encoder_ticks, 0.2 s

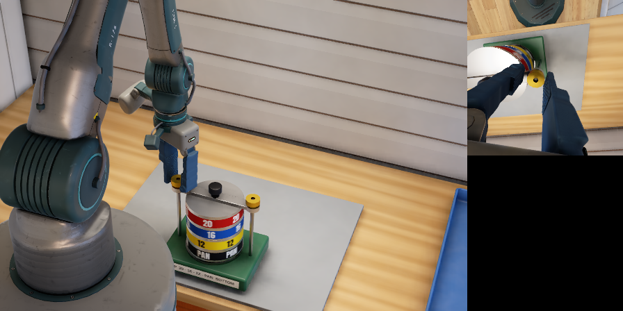R joints 17 39 126 -1 14 26, 432 -126 203, -1 0 -100, 68 73 0, 37. Torso joints 392. Base. Camera -833 -267 1203, 80 1 -60, 3 -100 2
2245,2497,3485,2042,2211,2347,37,392,0,0,2048

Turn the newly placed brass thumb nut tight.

2243,2492,3501,2037,2199,2047,37,392,0,0,2048
